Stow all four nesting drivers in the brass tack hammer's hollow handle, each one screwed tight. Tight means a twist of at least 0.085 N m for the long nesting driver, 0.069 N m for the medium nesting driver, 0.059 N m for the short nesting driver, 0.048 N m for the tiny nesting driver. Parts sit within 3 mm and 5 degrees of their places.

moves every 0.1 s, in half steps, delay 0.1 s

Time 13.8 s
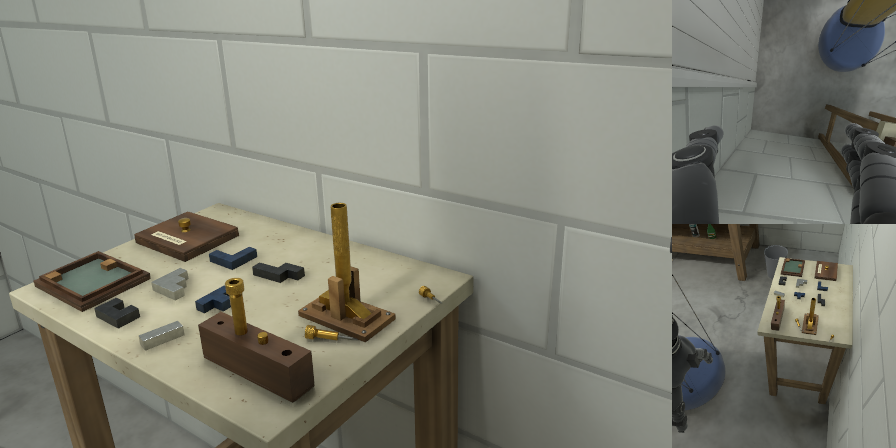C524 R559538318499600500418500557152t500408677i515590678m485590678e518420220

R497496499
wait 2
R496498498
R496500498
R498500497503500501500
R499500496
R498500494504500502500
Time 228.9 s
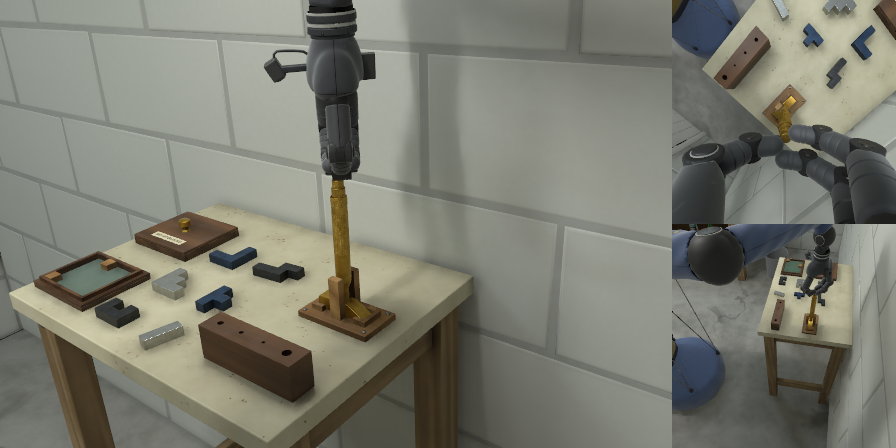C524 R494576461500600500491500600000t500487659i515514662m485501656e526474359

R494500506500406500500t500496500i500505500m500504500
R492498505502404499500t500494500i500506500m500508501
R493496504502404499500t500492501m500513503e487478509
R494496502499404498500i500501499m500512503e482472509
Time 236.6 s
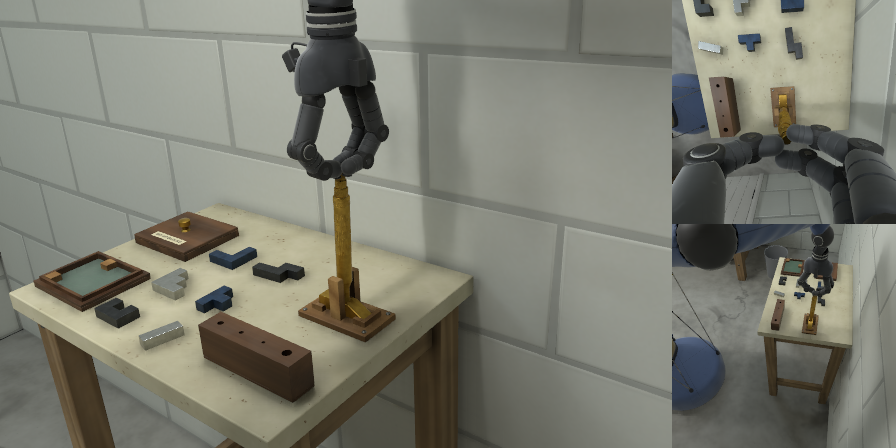C524 R494576460499600501573500568000t500488658i515512661m485501656e524465357

hold
R497496499500500500500
hold
Rt500513492i500487493
Ri500495499m500496498
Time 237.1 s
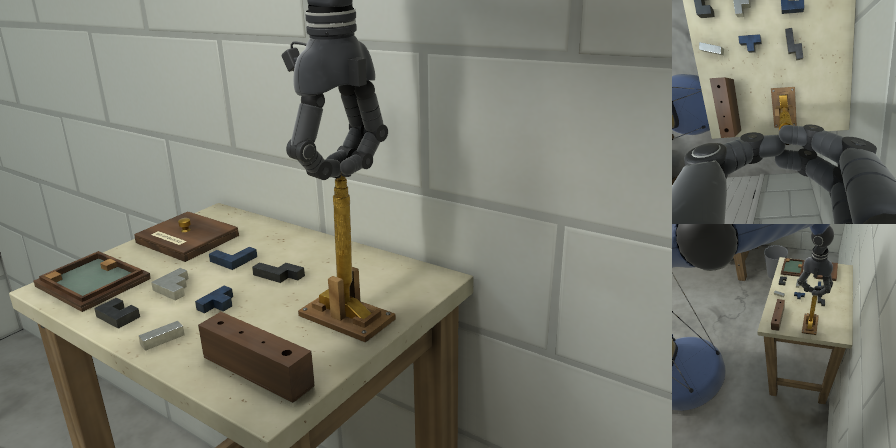C524 R494576460499600501573500568000t500490658i515502656m485501656e525465357

Rt500512492
R501500502499496498500t500510494i500497499m500498499
R503502501499492498500t500501497i500506501m500506501e489490509
R504502502499468498500t500492500i500515503m500515503e485480507
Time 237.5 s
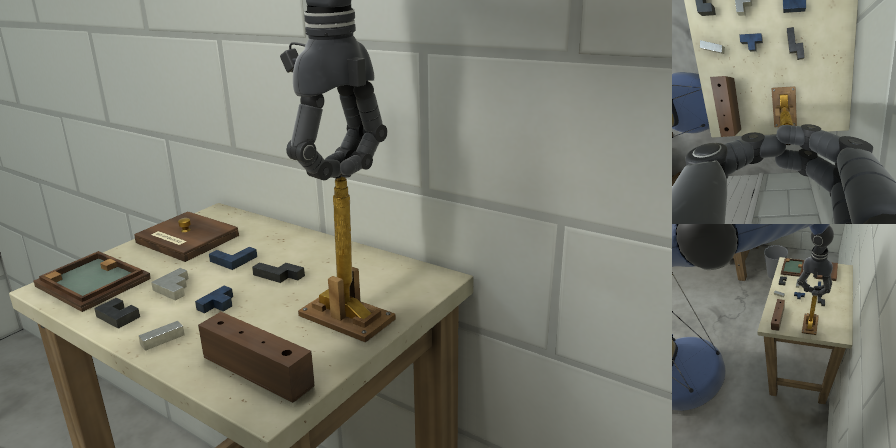C524 R494576460499600500571500570000t500490658i515502657m485502656e523463357

R505502504499436498500t500489501i500515503m500515503
R503500505500416500500t500489502i500514504m500512503e485480507
R501498504500410500500t500495501i500512503
R495494503502410499500i500505501e480474510
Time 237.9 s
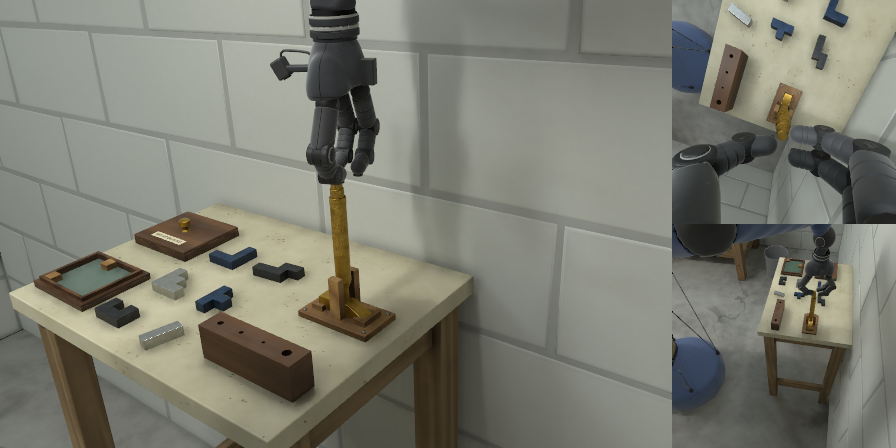C524 R495577461500600499520501598017t500479659i515518660m485517660e520458359

R495494503502412499500i500501500
R496494505500412500500m500501500e479476511
R496496505500412500500
R494498506500410500500i500499500e474474512
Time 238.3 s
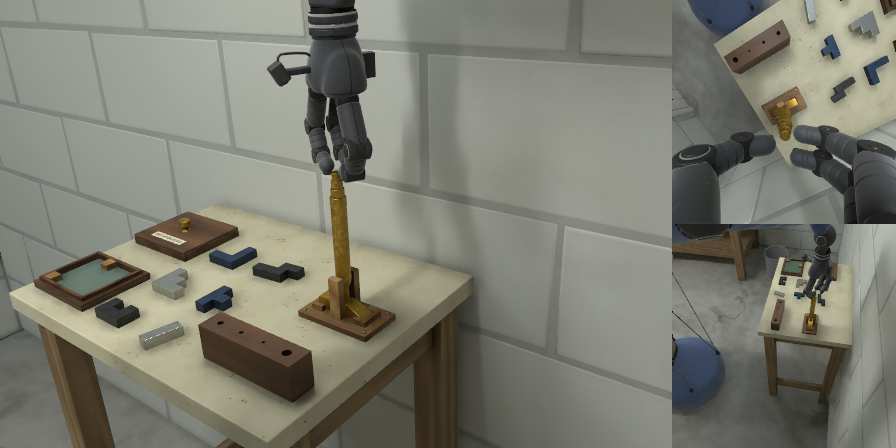C524 R495576462500600499454500589018t500479659i515520660m485519660e515451360

R493498504502412499500e472472511
R494496502502436499500
R496494501500472500500
hold
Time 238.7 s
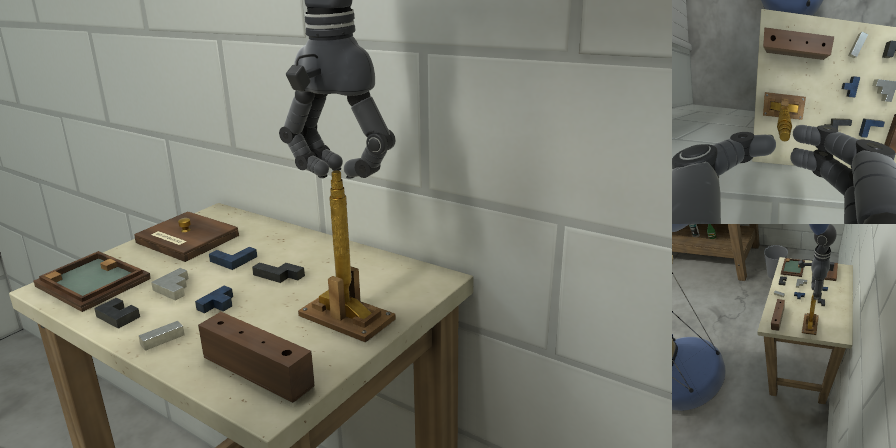C524 R494576463500600500418500558018t500479659i515519660m485519660e511446361

hold
hold
Rt500501500i500499500m500499500
R496498498t500505500i500495500m500495500e507514503
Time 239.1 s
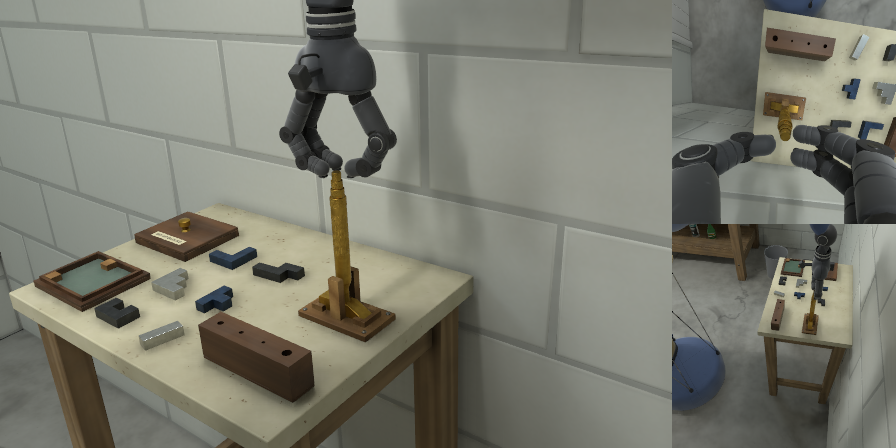C524 R494576463500600499418500558017t500479659i515519660m485519660e511446361

R495498496i500495500e511520502
R496500498t500504500i500495500m500495500e507516503
Rt500503500i500495500m500495500e502512506
Rt500503500i500498500m500495500
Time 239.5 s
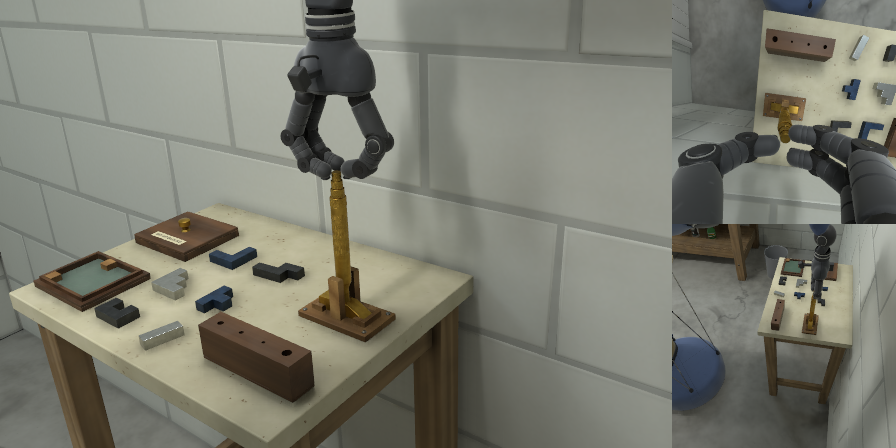C524 R494577462500600500419500558007t500484659i515514660m485514660e513448361

Rt500504500i500500499m500495500
Rt500500499i500498499m500500499
Rt500503497i500494497m500497498
Rt500507495i500491496m500495496
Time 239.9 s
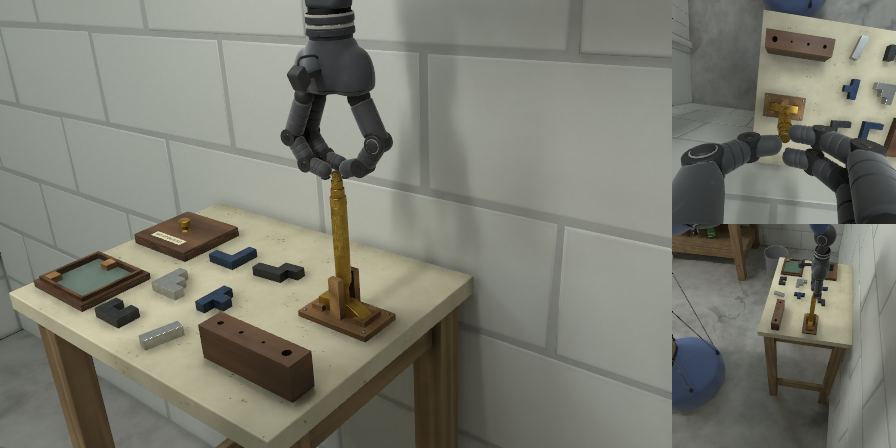C524 R494577462500600500419500558003t500486658i515513660m485509659e513448361

Rt500506496i500492496m500496497
Rt500505497i500493497m500498499
Rm500500501
hold
R497496499500504500500i500492497
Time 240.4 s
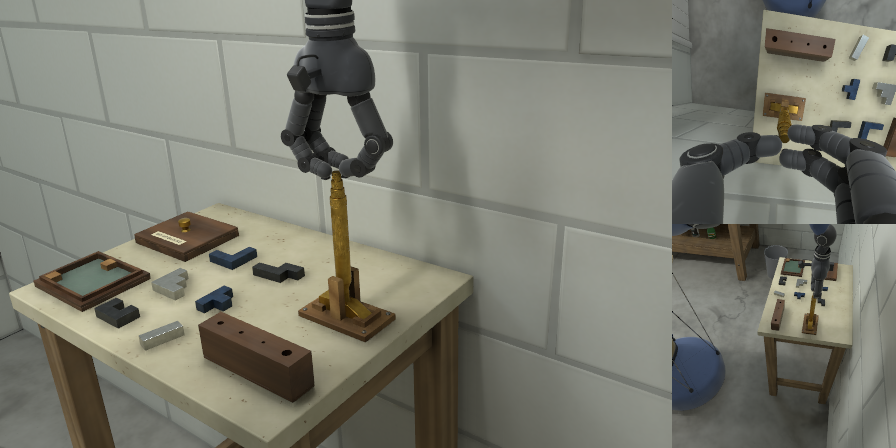C524 R494577462500600500419500558001t500486658i515513661m485506658e513448361

R499496498500530500500e514528500
R501498497500556500500
R499498496500556500500t500506497i500491496m500498500
R499498496499540498500t500507497i500490495m500497499
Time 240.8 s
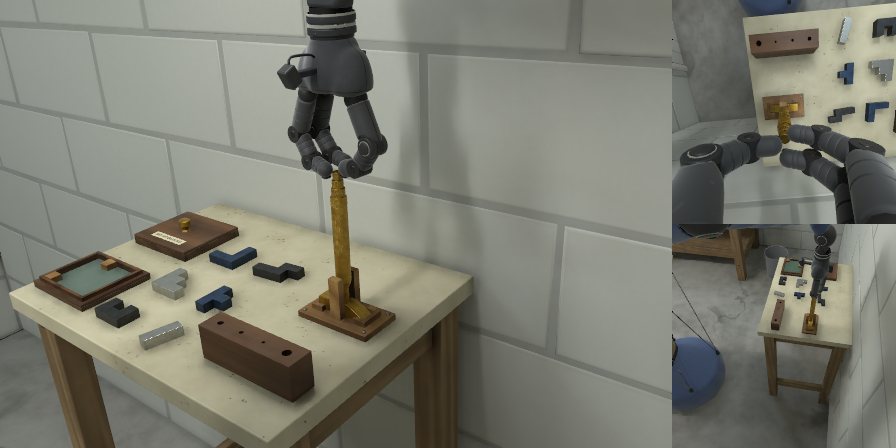C524 R494576462499600500441500581000t500487658i515513661m485506658e517453360

R498500497499522498500t500508496i500489494m500497498
Rt500509495i500488493m500497498
R497500499t500510495i500486492m500497498
Rt500511494m500496498
